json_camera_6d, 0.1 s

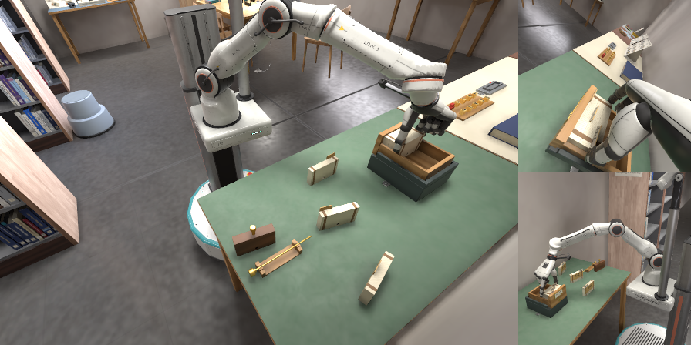R 528 -116 850, 6 72 69, 85 -40 34, 83, tips 20 -3 177, 21 138 178, 9 64 89, -15 61 79, -31 60 72. Base. Camera 1492, -6 -71 -70
{"arm": {"position": [0.528, -0.116, 0.850], "rotation": [-0.519, -0.572, 0.635, 0.853, -0.398, 0.338], "gripper": 0.083, "thumb": [0.020, -0.003, 0.177], "index": [0.021, 0.138, 0.178], "middle": [0.009, 0.064, 0.089], "ring": [-0.015, 0.061, 0.079], "little": [-0.031, 0.060, 0.072]}, "base": [0.000, 0.000, 0.000]}

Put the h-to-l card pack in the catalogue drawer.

{"arm": {"position": [0.528, -0.115, 0.851], "rotation": [-0.520, -0.572, 0.634, 0.852, -0.398, 0.340], "gripper": 0.084, "thumb": [0.020, -0.005, 0.177], "index": [0.021, 0.139, 0.178], "middle": [0.009, 0.064, 0.089], "ring": [-0.015, 0.062, 0.079], "little": [-0.031, 0.060, 0.072]}, "base": [0.000, 0.000, 0.000]}
